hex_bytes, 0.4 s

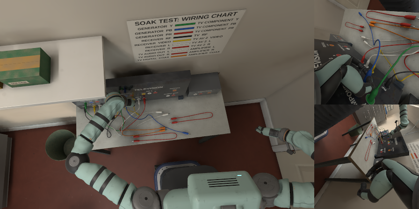R 559 1094 181, 7 91 40, -98 0 19, 8, tips 15 24 90, 15 54 92, 5 36 62. L -165 1074 321, -38 86 33, -92 -37 -9, 2, tips 15 -28 91, 16 -48 92, 6 -37 53. Base. Camera 1218, 0 96 28, 100 0 0

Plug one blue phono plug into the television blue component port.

800800800800800800E578008008008008008008008008007A37F2824800800800FE7800800800800800800800800800800800800
